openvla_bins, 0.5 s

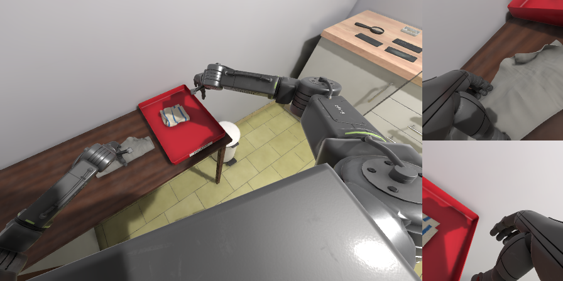R -50 -225 703, -8 36 93, -40 -87 30, 62, tips 12 2 104, 18 76 105, 3 77 105, -10 77 102, -23 78 91. L -387 63 673, -1 49 87, 55 73 -41, 81, tips 12 10 104, 18 -88 105, 3 -88 106, -10 -89 102, -23 -87 86. Base. Camera 630, 0 -50 -86

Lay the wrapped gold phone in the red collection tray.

133 124 128 128 129 130 197 128 128 128 128 128 128 128 128 128 128 128 128 128 128 128 128 129 130 129 127 128 255 128 128 128 128 128 128 128 128 128 128 128 128 128 128 128 128 128 128
